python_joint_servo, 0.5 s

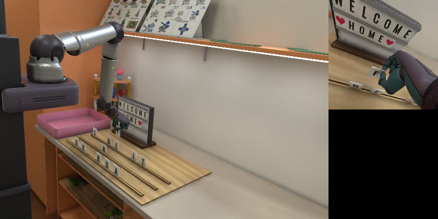R joints -17 78 9 100 18 -44 6, 521 212 121, 11 23 -97, 99 -8 9, 0, tips 18 38 106, 19 51 108, 7 45 63, -10 43 56, -22 42 51. Torso joints 965. Base. Camera -298 -1041 696, 64 71 -28, 75 -65 8
arm.servo_j([-0.303, 1.360, 0.160, 1.739, 0.311, -0.762, 0.112])
arm.gripper.move(0.000)
arm.move_thumb(0.018, 0.038, 0.106)
arm.move_index(0.019, 0.051, 0.108)
arm.move_middle(0.007, 0.045, 0.063)
arm.move_ring(-0.010, 0.043, 0.056)
arm.move_little(-0.022, 0.042, 0.051)
torso.move(0.965)
base.move(0.000, 0.000, 0.000)

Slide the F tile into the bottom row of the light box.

arm.servo_j([-0.028, 1.455, 0.115, 1.547, -0.037, -0.628, 0.199])
arm.move_thumb(0.020, 0.053, 0.097)
arm.move_index(0.022, 0.037, 0.098)
arm.move_middle(0.007, 0.044, 0.063)
arm.move_little(-0.021, 0.042, 0.051)
